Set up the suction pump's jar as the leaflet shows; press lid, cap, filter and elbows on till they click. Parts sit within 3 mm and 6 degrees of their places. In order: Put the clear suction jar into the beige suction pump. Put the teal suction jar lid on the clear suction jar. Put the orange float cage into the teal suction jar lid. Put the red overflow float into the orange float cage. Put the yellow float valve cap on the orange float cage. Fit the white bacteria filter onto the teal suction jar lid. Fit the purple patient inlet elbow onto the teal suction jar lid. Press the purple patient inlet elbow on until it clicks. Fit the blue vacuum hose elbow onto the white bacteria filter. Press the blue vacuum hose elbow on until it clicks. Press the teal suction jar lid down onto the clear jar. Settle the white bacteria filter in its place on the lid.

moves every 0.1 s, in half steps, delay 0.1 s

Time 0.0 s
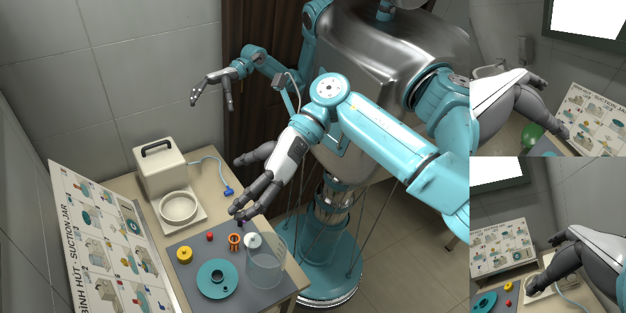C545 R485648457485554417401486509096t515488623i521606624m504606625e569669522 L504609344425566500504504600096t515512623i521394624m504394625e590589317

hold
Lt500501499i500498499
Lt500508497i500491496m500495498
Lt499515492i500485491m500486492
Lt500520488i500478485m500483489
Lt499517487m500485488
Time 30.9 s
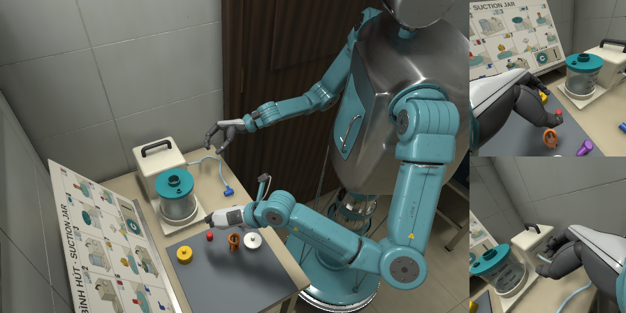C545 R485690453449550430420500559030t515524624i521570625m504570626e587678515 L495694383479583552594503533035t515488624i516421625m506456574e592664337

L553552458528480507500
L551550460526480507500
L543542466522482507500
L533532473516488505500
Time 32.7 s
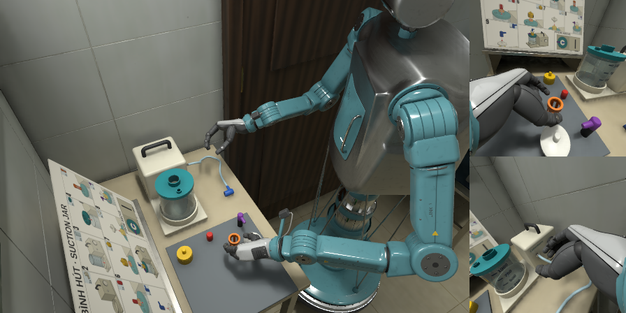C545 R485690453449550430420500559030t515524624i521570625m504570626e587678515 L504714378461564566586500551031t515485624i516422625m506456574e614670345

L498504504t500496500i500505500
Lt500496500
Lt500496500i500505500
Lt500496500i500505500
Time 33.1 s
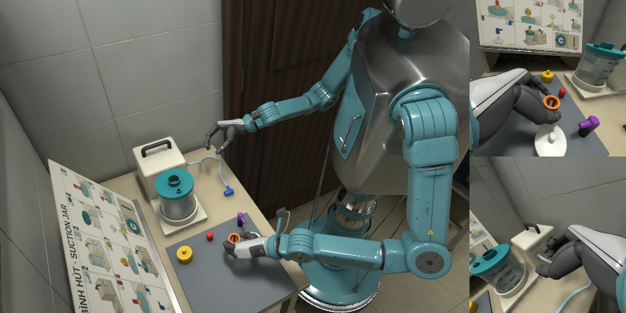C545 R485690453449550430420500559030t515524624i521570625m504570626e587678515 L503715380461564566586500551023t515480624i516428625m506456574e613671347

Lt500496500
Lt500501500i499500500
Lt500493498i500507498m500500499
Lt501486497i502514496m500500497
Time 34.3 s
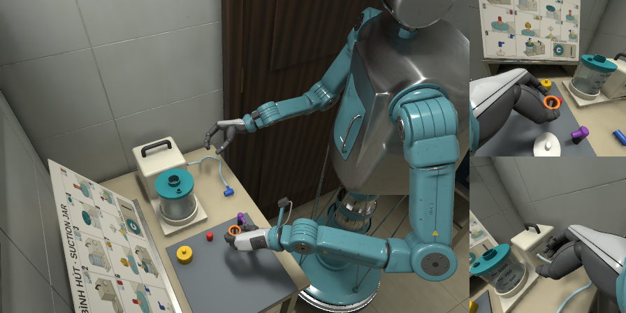C545 R485690453449550430420500559030t515524624i521570625m504570626e587678515 L503702380461564566586500551017t515476624i515432625m506456567e614670344

L447420536m500500497
L440428544
L436432546
L436434546m500499498
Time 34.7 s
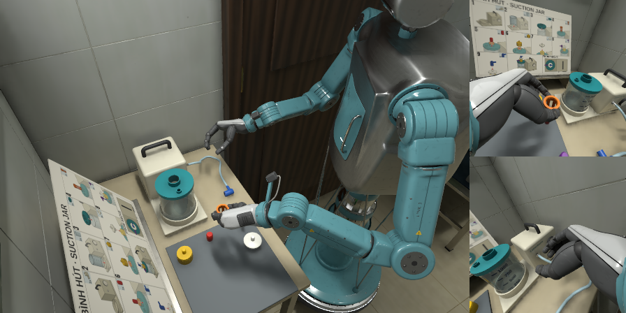C545 R485690453449550430420500559030t515524624i521570625m504570626e587678515 L493685387461564566586500551017t515476624i515432625m506456564e601673347

L434438548
L430444551
L424458553
L420472555
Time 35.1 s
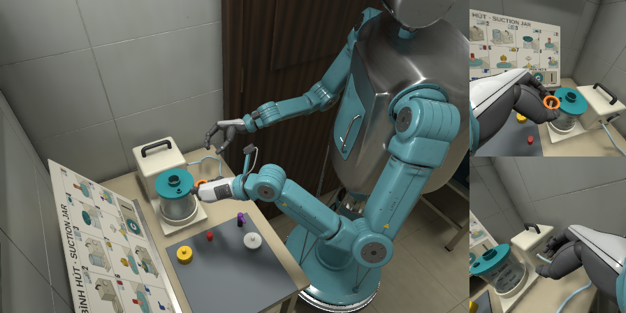C545 R485690453449550431420500560030t515524624i521570625m504570626e587678515 L479672398462564566586499551017t515476624i515432625m506455562e581673355

L420486557
L426498555
L445510540
L467516523
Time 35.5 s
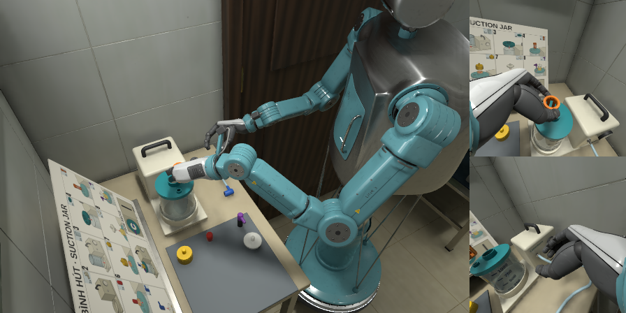C545 R485690453449550430420500560030t515524624i521570625m504570626e587678515 L462668410462565566586499550017t515476624i515432625m506455562e564669367

L486514510
L494508502
hold
hold
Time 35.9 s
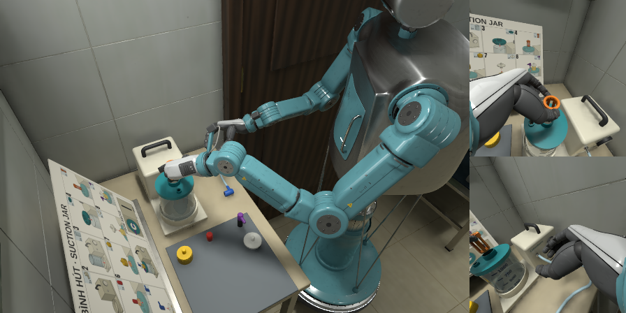C545 R485690453449550430420500559030t515524624i521570625m504570626e587678515 L457670413462565566586500551017t515476624i515432625m506455562e561668370

hold
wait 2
L500512502
L500524502
L500532500
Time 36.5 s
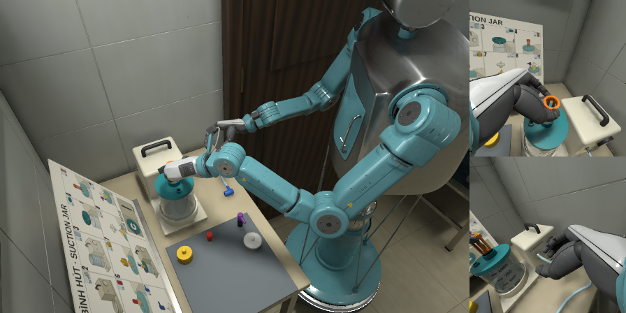C545 R485690453449550430420500559030t515524624i521570625m504570626e587678515 L457672413462564566586500551017t515476624i515432625m506455562e561668370

L500534500
L500534500e510506496
L500532500e510504496
L500532500e510504500
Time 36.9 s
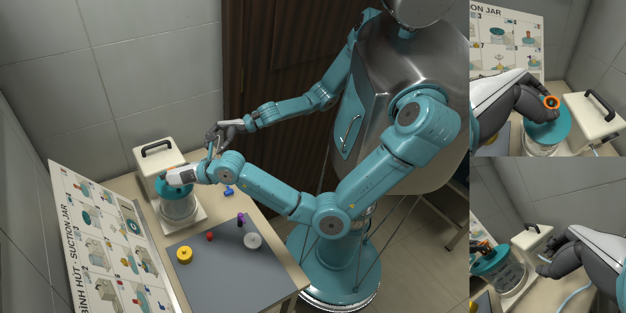C545 R485690453449550430420500559030t515524624i521570625m504570626e587678515 L457679413461564566586500551017t515476624i515432625m506455562e563670371

L502528500
L502518500
L500506500
hold
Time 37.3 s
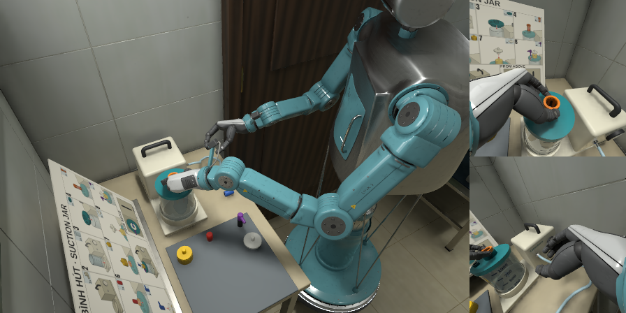C545 R485690453449550430420500559030t515524624i521570625m504570626e587678515 L457684413461564566586500551017t515476624i515432625m506455562e565671371

hold
L500500500t501486497i502514497
Lt500495499i500505499
Lt500501500i500499500
Lt500501500i500499500
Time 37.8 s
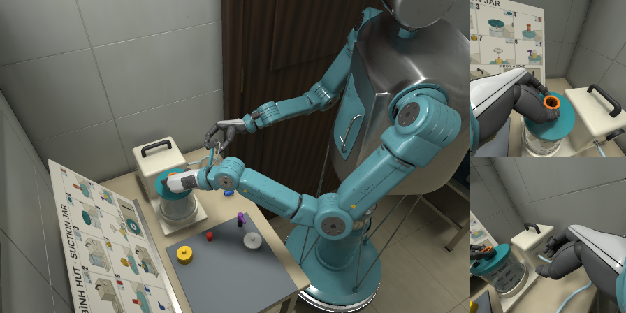C545 R485690453449550430420500559030t515524624i521570625m504570626e587678515 L457684413461564566586500551018t515477624i515431625m506455562e565671371

Lt500502500i500498500
Lt500502500i500498500
Lt500506500i500494500m500501502
Lt500507500i500492500m500501506
L500498500t500505500
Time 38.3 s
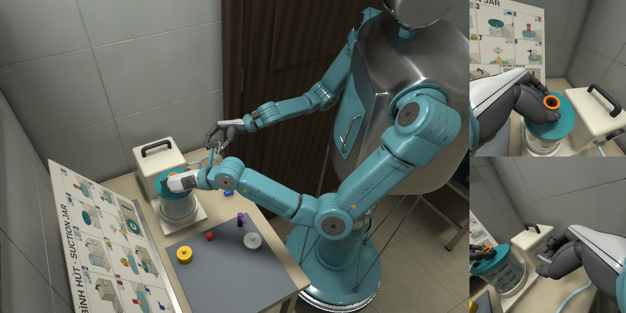C545 R485690453449550430420500559030t515524624i521570625m504570626e587678515 L457684413461564566586500551025t515481624i515426625m506456563e565671371

Lm500500506
Lm500500506
Lm500500506
L504492492
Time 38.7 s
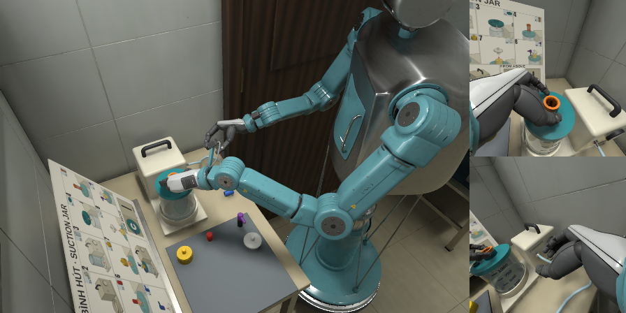C545 R485690453449550430420500559030t515524624i521570625m504570626e587678515 L457684413461564566586500551031t515485624i515421625m506456571e565671371

L513480480
L533476461t500495500i500505500
L554480442
L568492432i500505500
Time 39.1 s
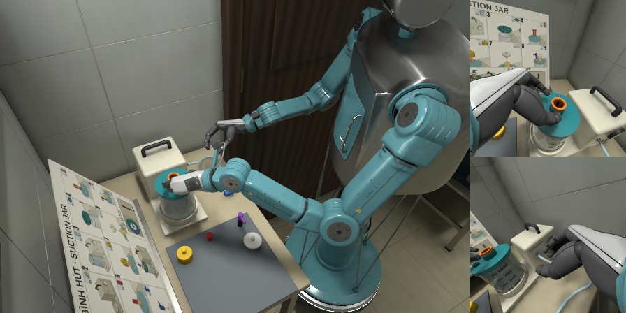C545 R485690453449550430420500559030t515524624i521570625m504570626e587678515 L462680407461564566586500551028t515483624i515423625m506456574e567671367

L571508429t500497500
L568532434t501491499i501509499m500500498
L560556442t500499500i500502500m500501500
L548574452t501493499i501508499m500500499e571498461
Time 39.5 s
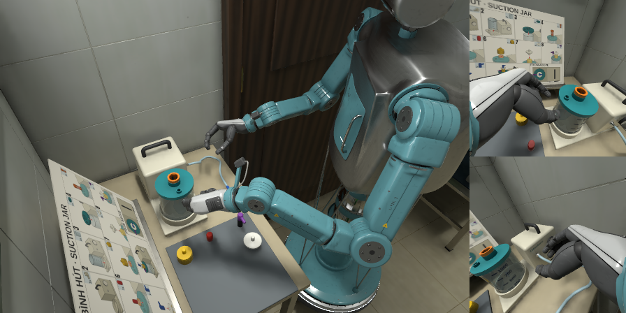C545 R485690453449550430420500559030t515524624i521570625m504570626e587678515 L477684392461564566586500551018t515476624i516430625m506456573e582673354

L539586461t500503501i500496501m500500501
L533592465
L533592467
L529580471i499498500
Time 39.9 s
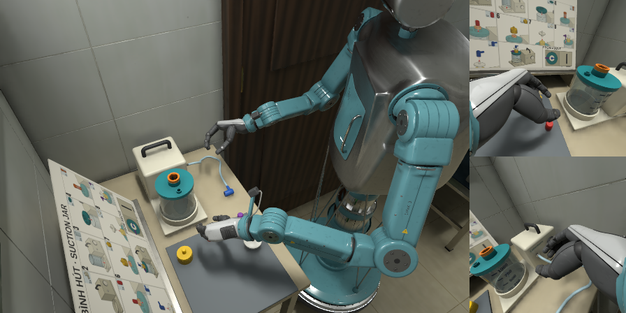C545 R485690453449550430420500559030t515524624i521570625m504570626e587678515 L485702384461564566586500551020t515478625i516428626m506457574e595672348

L521562477t500501500
L511538486
L506518494
L502508498
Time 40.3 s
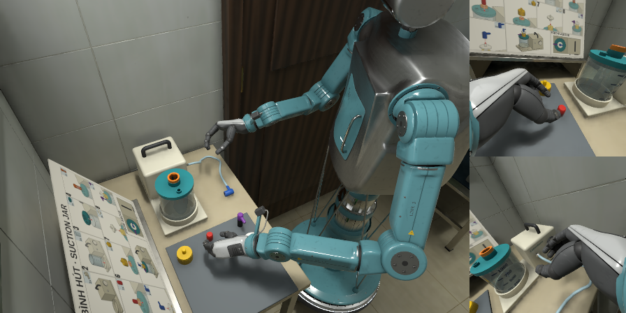C545 R485690453449550430420500559030t515524624i521570625m504570626e587678515 L489713379461564566586500551022t515479625i515427626m506457574e599671346

hold
hold
L500498502500500502500
hold
L500500500
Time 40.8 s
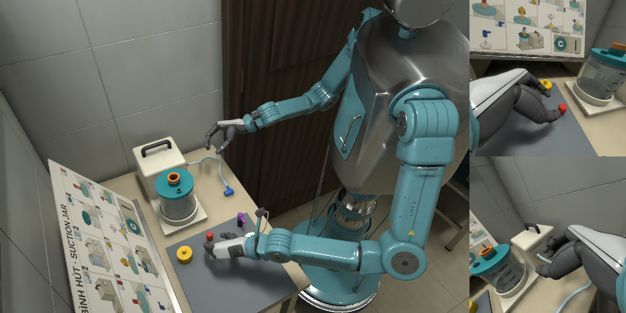C545 R485690453449550430420500559030t515524624i521570625m504570626e587678515 L489714379461564566586500551022t515479625i515427626m506457574e599672346

hold
hold
hold
L492510510
L485522523500502498500
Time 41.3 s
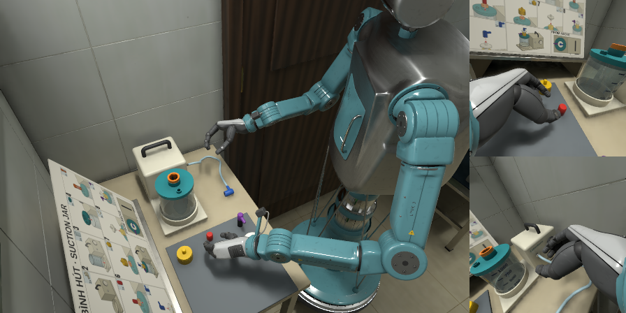C545 R485690453449550430420500559030t515524624i521570625m504570626e587678515 L489714379461564566586500551022t515479625i515427626m506457574e599672346

L483526527
L483526527t500496500i500504500
L487524524t500494500i500506500
L489520520i500506500
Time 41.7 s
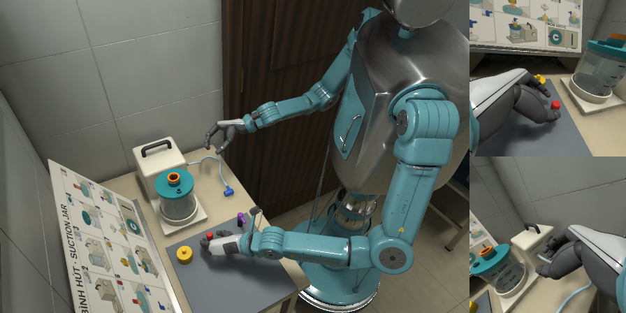C545 R485690453449550430420500559030t515524624i521570625m504570626e587678515 L485720385462564567587500550020t515477625i515429626m506457574e595674350

L492512512t500495500i500506500
Lt500495500i500506500
Lt500495500i501506500
Lt500495500i501507500
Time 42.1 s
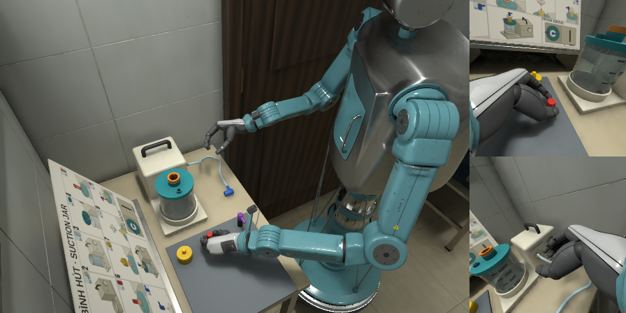C545 R485690453449550430420500559030t515524624i521570625m504570626e587678515 L484722387462564567587500550009t515471625i515436626m506457574e593675353

Lt500499499i500503499
Lt500495498i500506498m500500499
Lt500490497i501509497m500500497
Lt501488497i502510497
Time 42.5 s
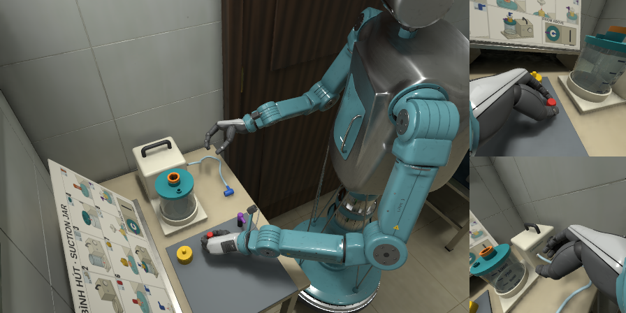C545 R485690453449550430420500559030t515524624i521570625m504570626e587678515 L484722387462564566587500550008t515470624i515438626m506456574e593675353

Lm500500497
Li501511497m500500497
L500496500m500500497
L500478498m500500497
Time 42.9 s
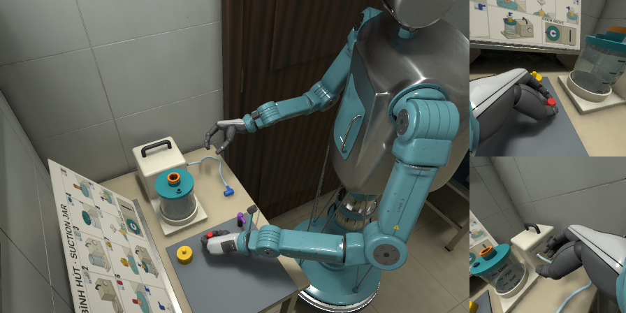C545 R485690453449550430420500559030t515524624i521570625m504570626e587678515 L484722387462564566587500550006t515469624i515439626m506456570e593675353

L500458498
L500436500m500500497
L498416502
L492406508
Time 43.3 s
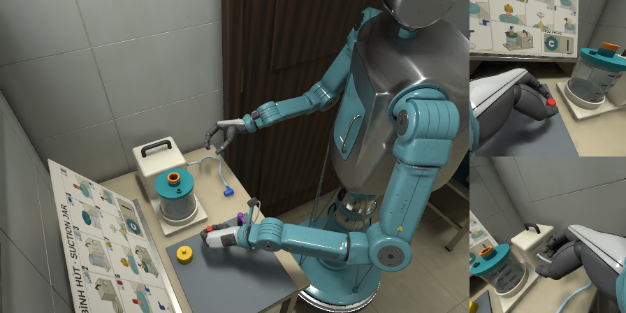C545 R485690453449550430420500559030t515524624i521570625m504570626e587678515 L484711387462564566587500550006t515469624i515439626m506456566e595675352

L485402517m500500497e480496495
L475402523e464494499
L469404527e450494508
L465408533e440492514
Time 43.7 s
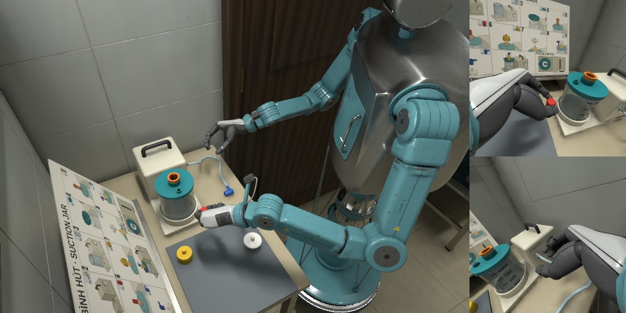C545 R485690453449550430420500559030t515524624i521570625m504570626e587678515 L480690391462564566587500550007t515469624i515439626m507456563e591674352

L461414539500500500500
L450432550
L438454558
L430478565
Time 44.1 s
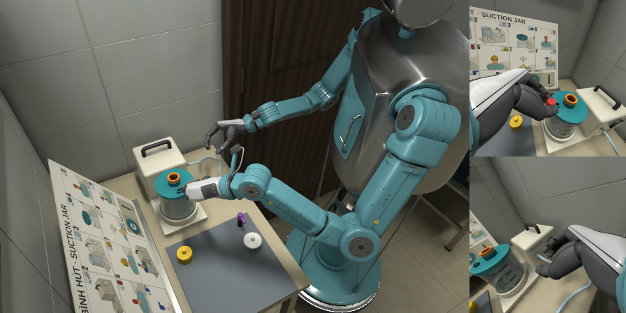C545 R485690453449550430420500559030t515524624i521570625m504570626e587678515 L471674400462565566587500550006t515469624i515439626m507456563e577672357

L432496564
L452508548
L473514527
L486512512
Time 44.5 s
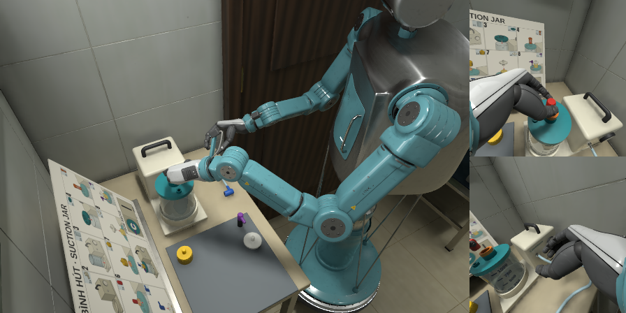C545 R485690453449550430420500559030t515524624i521570625m504570626e587678515 L459673412462565566587499550006t515469624i515439626m507456563e563669368

L494506504
L498504502
hold
hold
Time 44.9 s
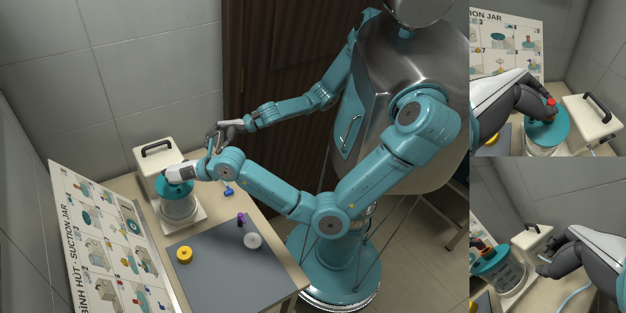C545 R485690453449550430420500559030t515524624i521570625m504570626e587678515 L457675413462565566587500550006t515469624i515439626m507456563e562669370

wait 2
L500510500502500500500
L498522500504500500500
L498528502
L500526502
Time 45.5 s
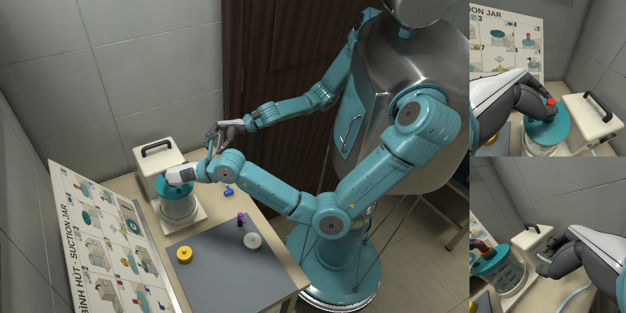C545 R485690453449550430420500559030t515524624i521570625m504570626e587678515 L457677413462564567587499550006t515469624i515439626m507456563e563669370

L502518500
hold
hold
L500502500t501495499i501505499m500499500
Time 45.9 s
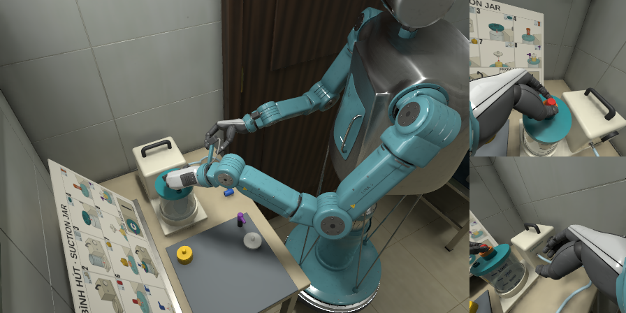C545 R485690453449550430420500559030t515524624i521570625m504570626e587678515 L457680413462563568587499550006t515469624i515439626m507456563e564670371

L500500500t500499500i500500501m501500500
Lt500501500i500499500m500501500
Lt500502500i500499500m500501500
Lt500502500i500498499
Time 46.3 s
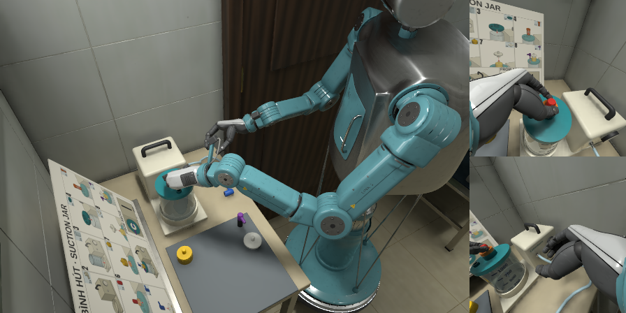C545 R485690453449550430420500559030t515524624i521570625m504570626e587678515 L457680413462563567587499550009t515471625i515437626m507456563e564670371

Lt500502500i499497500
Lt500508500i499489499m500500502
Lt500507500i499488499m500500506
Li500492499
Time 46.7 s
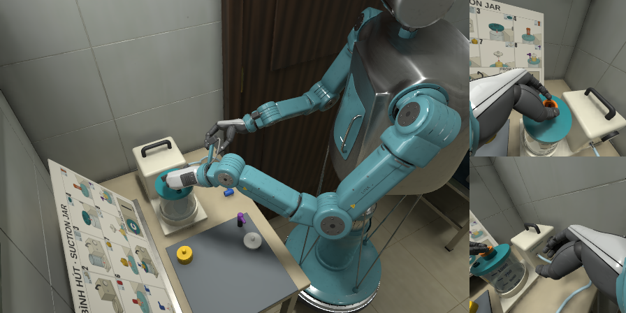C545 R485690453449550430420500559030t515524624i521570625m504570626e587678515 L457680413462563567587499550017t515476625i515431626m507457564e564670371

Lt500501500i500499500m499500506
L500498496m499500506
L507486482
L519474461t500503500i500498500m500500502
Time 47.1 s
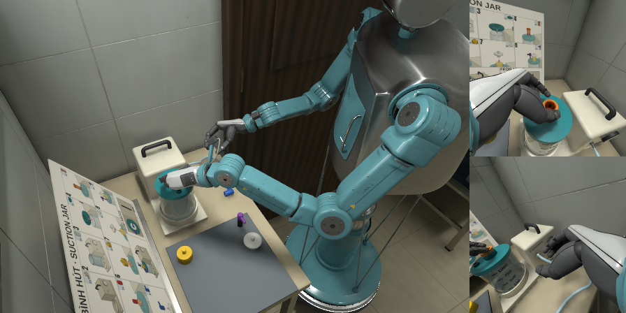C545 R485690453449550430420500559030t515524624i521570625m504570626e587678515 L457680413462563567587499550021t515478625i515427625m506457572e564670371

L524474431t500509500i500492500m500499501
L525486407498500500500t500514500i500487500e527490425
L524506397
L524526399498500498500m500500501
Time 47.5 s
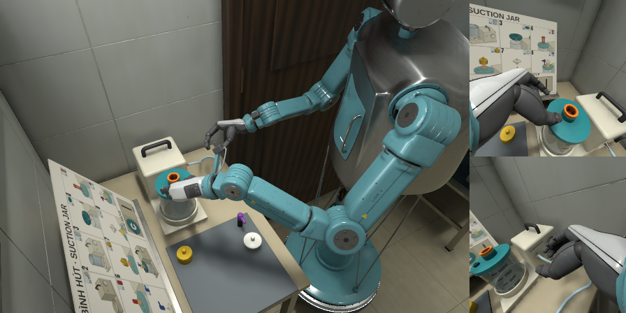C545 R485690453449550430420500559030t515524624i521570625m504570626e587678515 L462676397462564567586500550036t515488625i515417625m506456574e568669360

L523550409498500498500
L521572423
L518588435498500500500
L516596443496500500500
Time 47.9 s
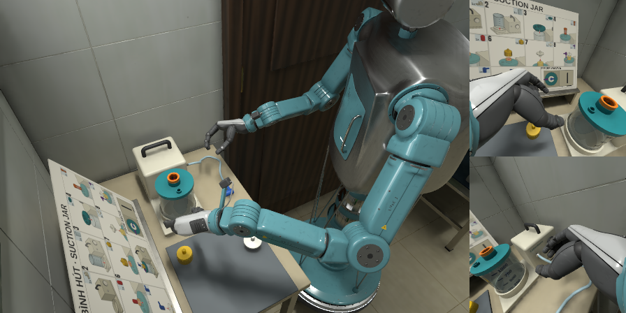C545 R485690453449550430420500559030t515524624i521570625m504570626e587678515 L467688378462565566587499550042t515493625i515414625m506456574e577668348

L516598445
L514592449498500498500
L512576458
L509554470498498500500
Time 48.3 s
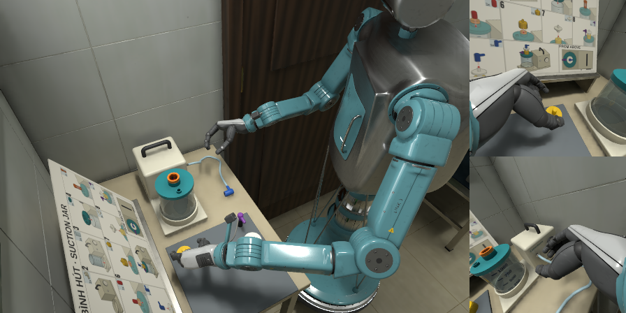C545 R485690453449550430420500559030t515524624i521570625m504570626e587678515 L470708367463566565587500550042t515493625i515414625m506456574e581667344

L505530484
L502512494
L500504498
hold
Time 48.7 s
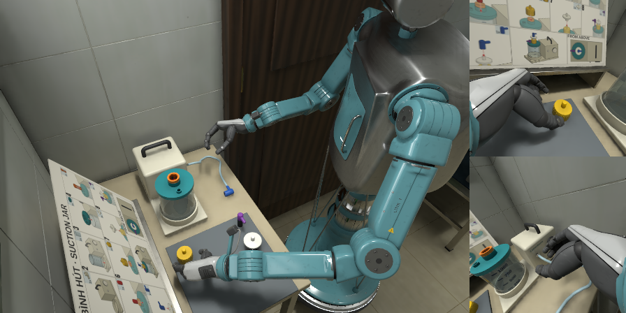C545 R485690453449550430420500559030t515524624i521570625m504570626e587678515 L471714363462567564586500551042t515493625i515414625m506456574e581666343

hold
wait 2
L492510512
L487522522500502500500
L485526527
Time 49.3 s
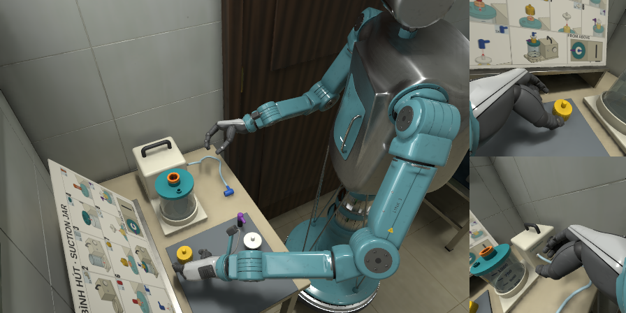C545 R485690453449550430420500559030t515524624i521570625m504570626e587678515 L471715364462567564586500551042t515493625i515414625m506456574e580667344

L485526527t500498500i500503500
L487524524t500496500i500505500
L489520520i500505500
L492512510t500497500i500505500
